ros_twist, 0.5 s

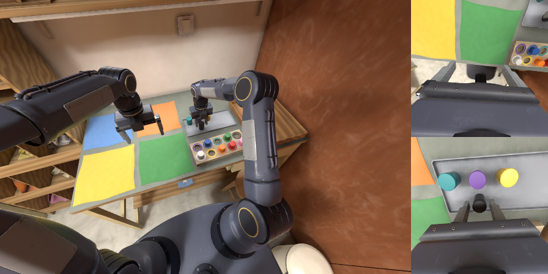R 585 -199 46, 0 0 -100, -1 -100 0, 46. L 441 67 228, 0 0 -100, 0 -100 0, 110. Base. Camera 43 -26 673, 57 -21 -80, -34 -94 0

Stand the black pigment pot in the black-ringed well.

right_twist: {linear: {x: 0.000, y: -0.001, z: -0.005}, angular: {x: 0.00, y: 0.01, z: 0.00}}
right_gripper: {position: 0.042}
left_twist: {linear: {x: 0.000, y: 0.000, z: 0.000}, angular: {x: 0.00, y: 0.00, z: 0.00}}
left_gripper: {position: 0.110}
cmd_vel: {linear: {x: 0.000, y: 0.000}, angular: {z: 0.000}}
